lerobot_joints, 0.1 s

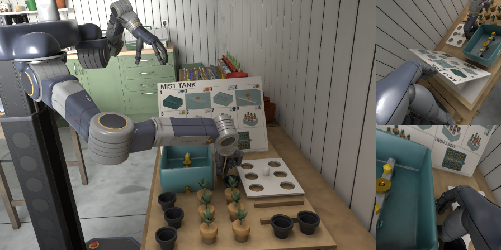R joints 40 71 -94 62 110 -58 -51, 548 -138 45, -16 7 -98, 42 91 0, 25, tips 14 27 125, 24 67 126, 7 67 126, -10 41 66, -21 39 60. L joints 87 94 -36 130 114 -93 29, 300 226 360, 0 0 -100, -92 40 0, 96, tips 15 12 123, 21 -106 124, 4 -106 125, -13 -107 122, -28 -104 102. Torso joints 563. Base. Camera 477 -1002 560, -3 93 -37, 100 1 -6
{"right_j1.pos": 39.5, "right_j2.pos": 70.7, "right_j3.pos": -94.1, "right_j4.pos": 62.4, "right_j5.pos": 110.2, "right_j6.pos": -57.8, "right_j7.pos": -50.8, "right_grip.pos": 26, "right_thumb_x.pos": 14.5, "right_thumb_y.pos": 26.6, "right_thumb_z.pos": 124.8, "right_index_x.pos": 24.1, "right_index_y.pos": 66.5, "right_index_z.pos": 125.7, "right_middle_x.pos": 6.7, "right_middle_y.pos": 67.0, "right_middle_z.pos": 125.5, "right_ring_x.pos": -9.7, "right_ring_y.pos": 40.6, "right_ring_z.pos": 65.8, "right_little_x.pos": -20.9, "right_little_y.pos": 39.2, "right_little_z.pos": 59.8, "left_j1.pos": 87.3, "left_j2.pos": 93.9, "left_j3.pos": -36.0, "left_j4.pos": 130.2, "left_j5.pos": 113.5, "left_j6.pos": -93.3, "left_j7.pos": 29.0, "left_grip.pos": 100, "left_thumb_x.pos": 15.0, "left_thumb_y.pos": 12.0, "left_thumb_z.pos": 123.1, "left_index_x.pos": 21.1, "left_index_y.pos": -105.7, "left_index_z.pos": 124.2, "left_middle_x.pos": 4.0, "left_middle_y.pos": -106.2, "left_middle_z.pos": 125.3, "left_ring_x.pos": -12.5, "left_ring_y.pos": -106.9, "left_ring_z.pos": 121.5, "left_little_x.pos": -28.1, "left_little_y.pos": -104.4, "left_little_z.pos": 102.2, "t1.pos": 563.0, "forward.pos": 0.0, "left.pos": 0.0, "turn_left.pos": 0.0}

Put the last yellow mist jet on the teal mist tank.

{"right_j1.pos": 39.1, "right_j2.pos": 69.2, "right_j3.pos": -94.2, "right_j4.pos": 61.2, "right_j5.pos": 109.5, "right_j6.pos": -57.2, "right_j7.pos": -52.0, "right_grip.pos": 13, "right_thumb_x.pos": 15.1, "right_thumb_y.pos": 34.0, "right_thumb_z.pos": 124.8, "right_index_x.pos": 24.2, "right_index_y.pos": 59.6, "right_index_z.pos": 125.8, "right_middle_x.pos": 6.7, "right_middle_y.pos": 60.6, "right_middle_z.pos": 125.6, "right_ring_x.pos": -9.8, "right_ring_y.pos": 40.2, "right_ring_z.pos": 65.2, "right_little_x.pos": -20.6, "right_little_y.pos": 39.2, "right_little_z.pos": 59.9, "left_j1.pos": 87.3, "left_j2.pos": 94.0, "left_j3.pos": -36.0, "left_j4.pos": 130.1, "left_j5.pos": 113.5, "left_j6.pos": -93.3, "left_j7.pos": 29.0, "left_grip.pos": 100, "left_thumb_x.pos": 15.0, "left_thumb_y.pos": 12.0, "left_thumb_z.pos": 123.1, "left_index_x.pos": 21.1, "left_index_y.pos": -105.7, "left_index_z.pos": 124.2, "left_middle_x.pos": 4.0, "left_middle_y.pos": -106.2, "left_middle_z.pos": 125.3, "left_ring_x.pos": -12.5, "left_ring_y.pos": -106.9, "left_ring_z.pos": 121.5, "left_little_x.pos": -28.1, "left_little_y.pos": -104.4, "left_little_z.pos": 102.2, "t1.pos": 563.0, "forward.pos": 0.0, "left.pos": 0.0, "turn_left.pos": 0.0}
